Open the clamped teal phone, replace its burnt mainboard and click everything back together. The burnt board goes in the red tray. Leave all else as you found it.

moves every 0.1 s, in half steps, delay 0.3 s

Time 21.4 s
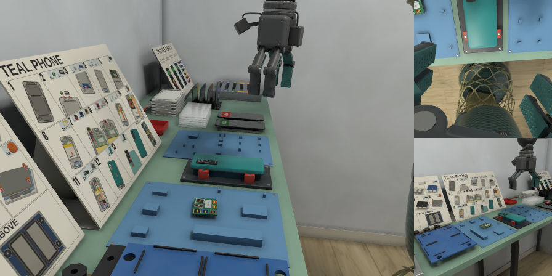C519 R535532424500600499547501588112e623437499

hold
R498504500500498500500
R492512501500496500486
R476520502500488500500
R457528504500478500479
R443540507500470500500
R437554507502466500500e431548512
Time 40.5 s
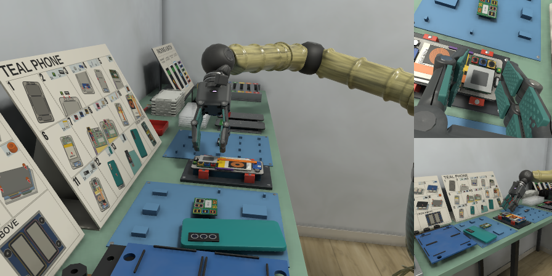C519 R505565434493570429401503513048e595529558

R500506500
R500510498500500502500
R500510498
R502508500
hold
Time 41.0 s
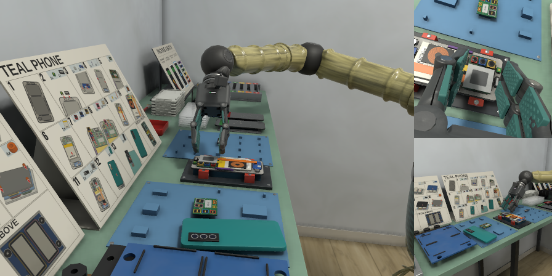C519 R505566434493570429401503513048e594529559

R500502500
hold
R500502498502500500486
hold
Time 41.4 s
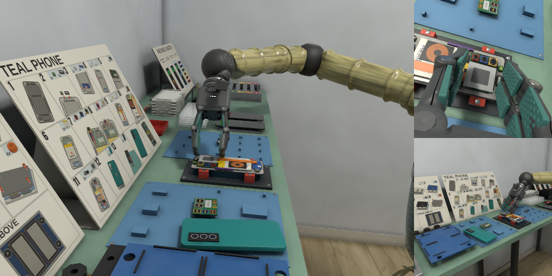C519 R505568434492570429401502513048e595530559

R498502498500500500500
hold
R500502498
hold
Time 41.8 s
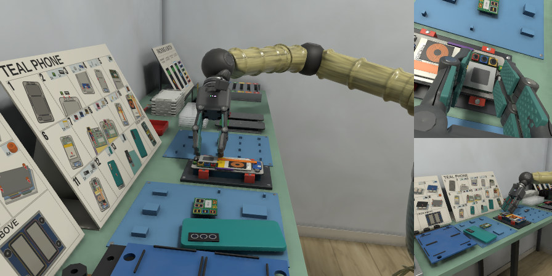C519 R505568434492571430401502513041e594530559

R500502498500500500490
hold
hold
hold
hold
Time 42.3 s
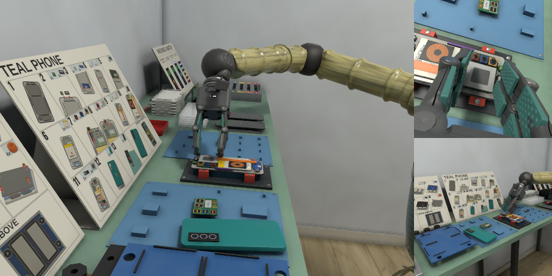C519 R505568434492570429401502513041e594530559

R500498498
R500494498
R500486498
R498480498
R493480487
R484484475
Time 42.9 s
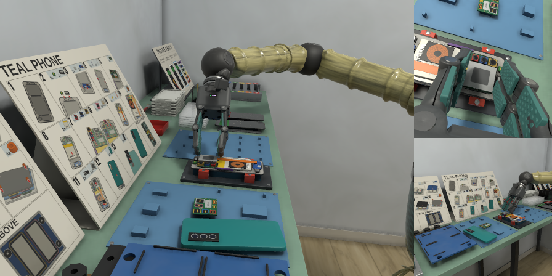C519 R505567434492570429401502513041e594529559

R472490449e459496460
R460494426e445500445
R451500411
R448500409
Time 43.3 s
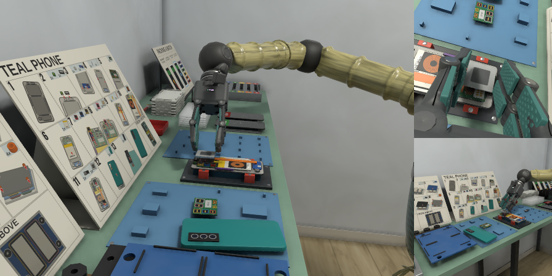C519 R502563430492570429401502513041e592527556

R448500407e439492420
R448502407e441500419
R448510407e443506417
R451516411e449508419
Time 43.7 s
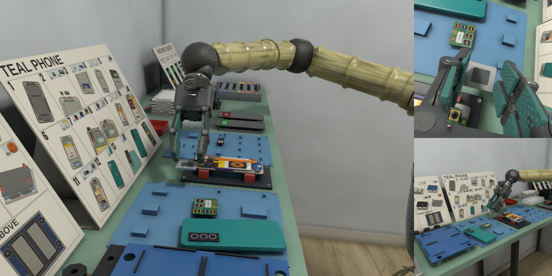C519 R492563411493571429401503512041e579526542

R462524430
R474528452
R486522477
R495516494
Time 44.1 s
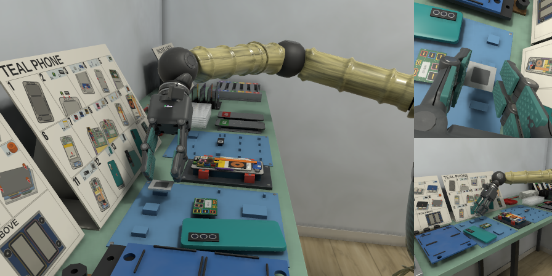C519 R481566392493571430401503512041e567527524

R500508500
hold
hold
hold
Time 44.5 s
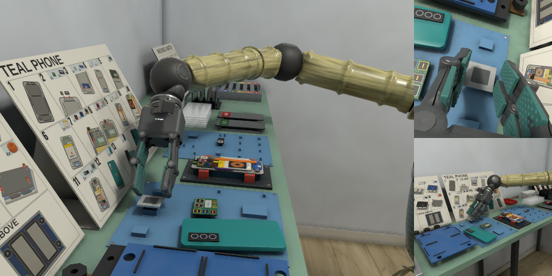C519 R479570388492570429401502513041e563528518

R500506500504500500500
R500510498506500501500
R500510498506500499500
R500508500
R500506500
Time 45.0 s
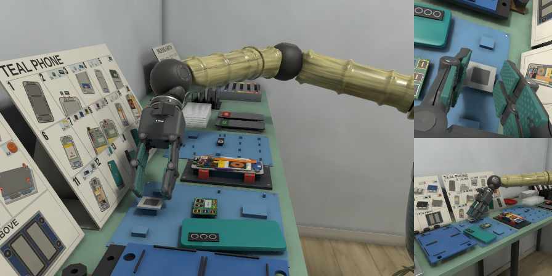C519 R479571388492571431401502513041e563528517

hold
hold
R500500498500500500510
R500500500500500500506
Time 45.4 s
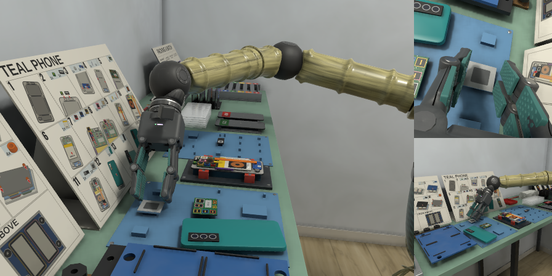C519 R479572387493573432401502513041e563527516

R500500500
hold
hold
hold
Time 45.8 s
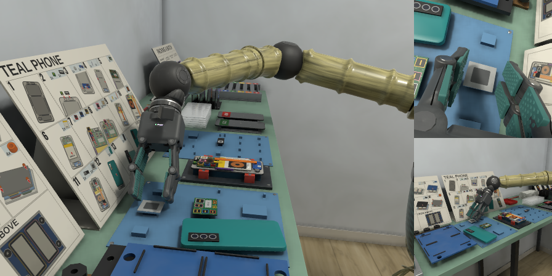C519 R479573387493573432401502513047e563527516

R500494500
R502488500
R504480502
R511474509502500500508e509484511
R528472526508500501500e518470524
R546472544514500499525e529452535
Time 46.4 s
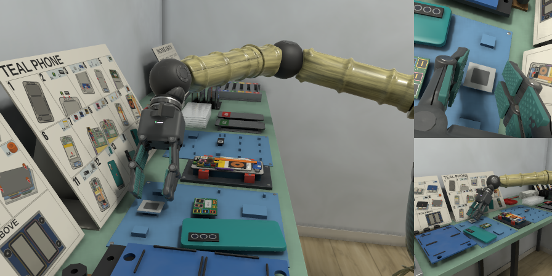C519 R479571387493573432401502513047e563526516

R559478557516500499500e538444543
R569488562518500498524e544444548
R573498565520498498500e546446546
R573506565522498498519e547448542
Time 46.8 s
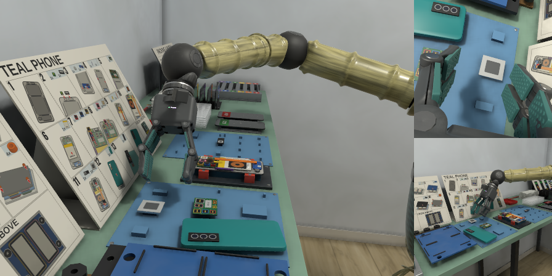C519 R486565394492577437401501514072e567520521

R573512567522498496500e547454540
R573512567522498496500e547456538
R570510568522498496500e549458538
R567508564520500498500e547460534
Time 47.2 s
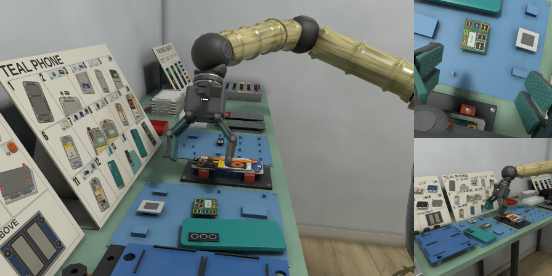C519 R502565408493586449401500513103e577508531

R554512553516500497500
R537514537512498497500
R518512520
R507510507
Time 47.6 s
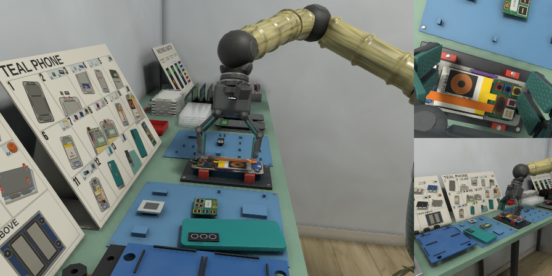C519 R516567422494592462401499513103e587499540

hold
hold
hold
R500504498
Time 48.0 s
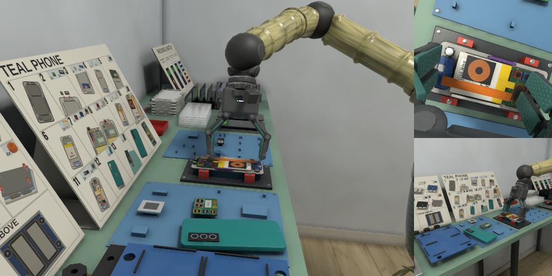C519 R520570426495594465401500512103e591497542

R500510500
R500512500
R500508500
R500504500
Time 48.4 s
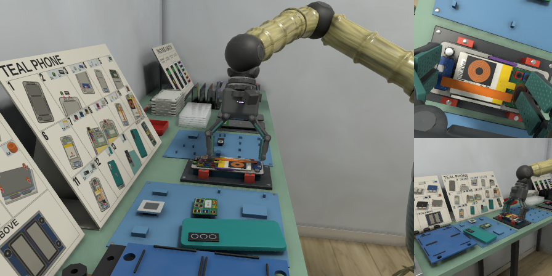C519 R520571426495594466401500512103e591497542

R500502500
hold
R500500500500500500487
hold
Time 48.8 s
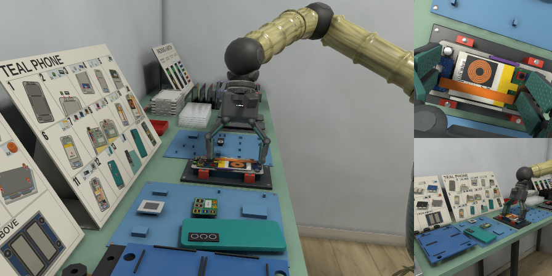C519 R520572426496594466401500512103e590497542

hold
hold
hold
hold
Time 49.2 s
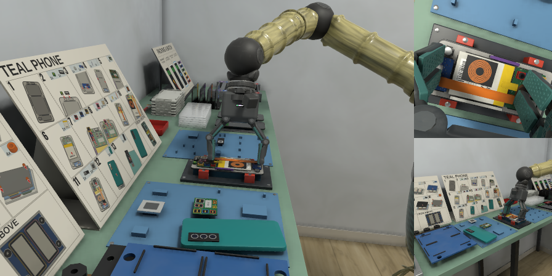C519 R520572426496594466401500512097e590497542

R500498498500500500490
R500492498
R500484498
R498480496e500498498
R494480479e491496487
R490488457e477492468
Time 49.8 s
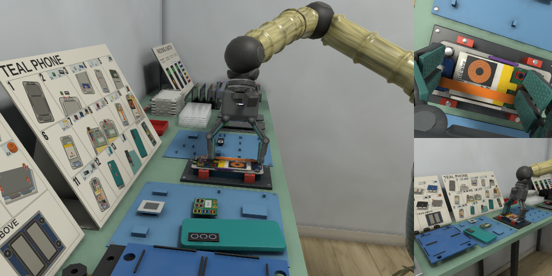C519 R520571426496594466401500512097e591497542

R482506428e457492442
R478522410e444502429
R479534416e448508433
R483536436e460510448
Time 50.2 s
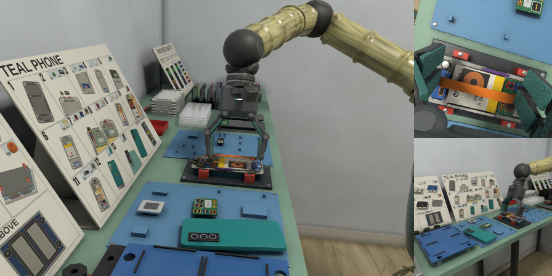C519 R518568419496594466401500512097e588496539

R493528465e478508472
R497518488e491506491
Re498504500
R500502500
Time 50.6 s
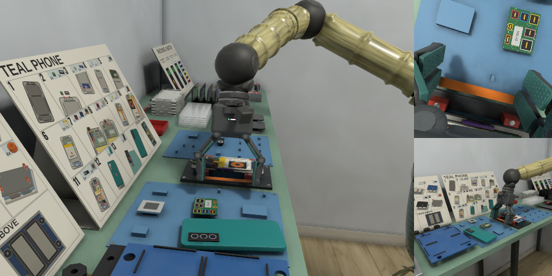C519 R514575403496594466401500512097e578497525

hold
hold
R500506500498500502500
R500510500496500502500
R502510502
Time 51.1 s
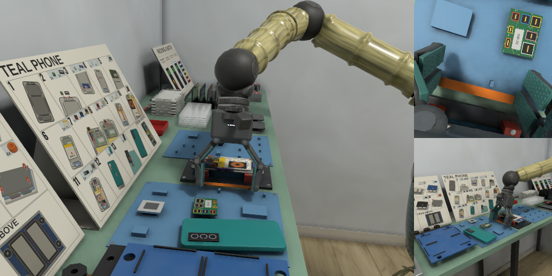C519 R514576403496594466401500512097e576498523

R502508502
R500506500
hold
hold
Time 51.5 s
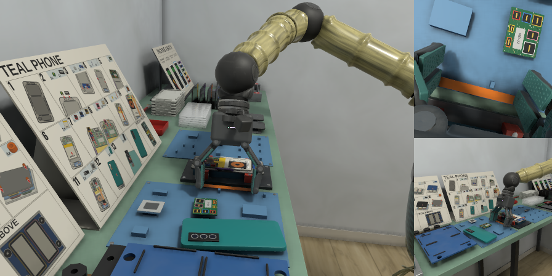C519 R514578403495593464401499512097e577499525

R500502500500500500510
R500502500500500500506
hold
hold
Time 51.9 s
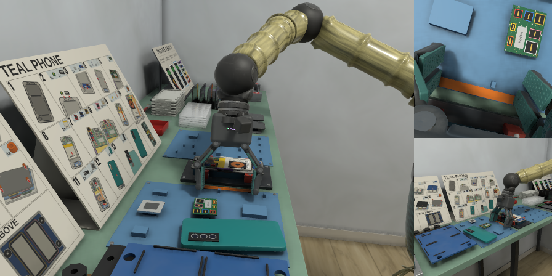C519 R514578403495593464401500512097e576499525

hold
hold
R500494498
R500488500
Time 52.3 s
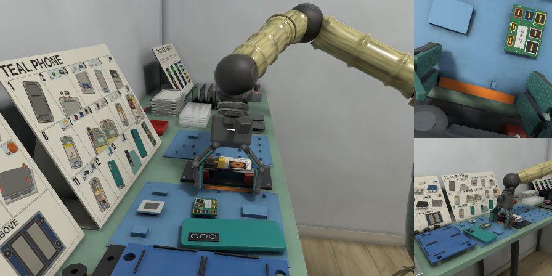C519 R514579403495593464401500512103e576499525

R498480504498500502500
R493472513496500502460e509504517
R479456536492500501460e519512538
R467446561488500501460e527524557
R457454577484500501460e530538567
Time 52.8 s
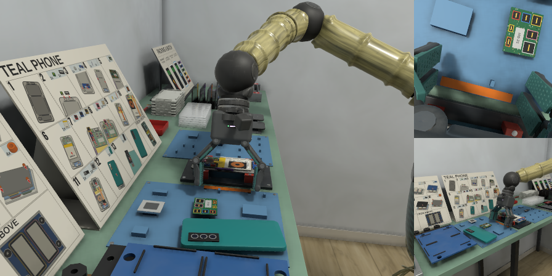C519 R514576403495593463401500512103e577498525

R453468580482500500460e527546563
R458488563486500501470e520544548
R472502542490500501500e511536531
R486510519e505522516
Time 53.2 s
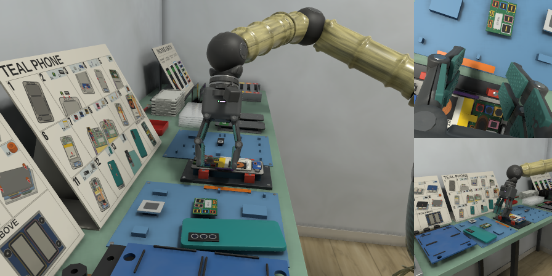C519 R508566415494589456401499512050e582503536

R493508507
hold
hold
hold
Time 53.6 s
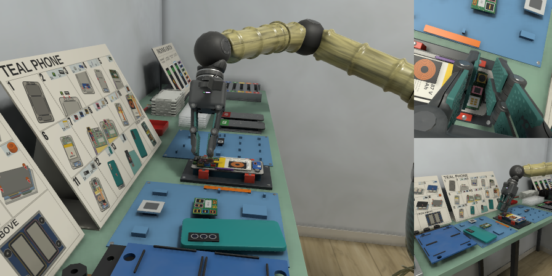C519 R501566425494586449401500512020e585511543

R502506498
R502510498
R500510500
R500506500
R500504500
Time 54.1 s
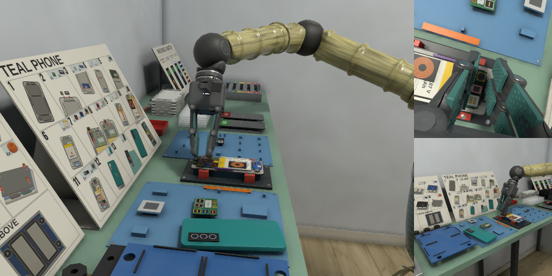C519 R501567425494586449401500512020e585511543

hold
R500500500500500500497
hold
hold
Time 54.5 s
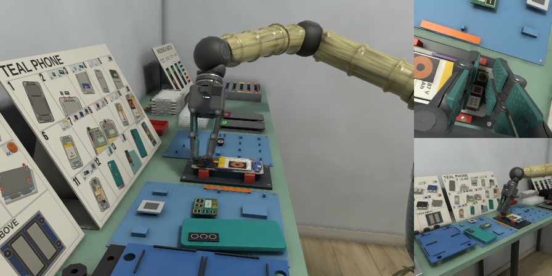C519 R501568425494586449401500512020e585512543

hold
R500502498
hold
hold
R500500500500500500492
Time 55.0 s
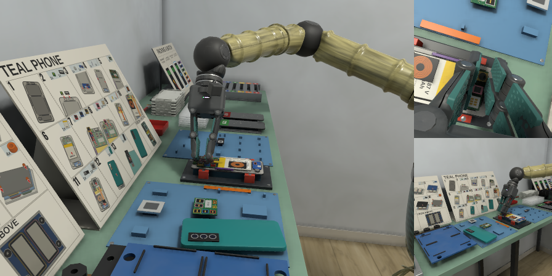C519 R501568425494586449401500512017e585512544

hold
hold
hold
hold
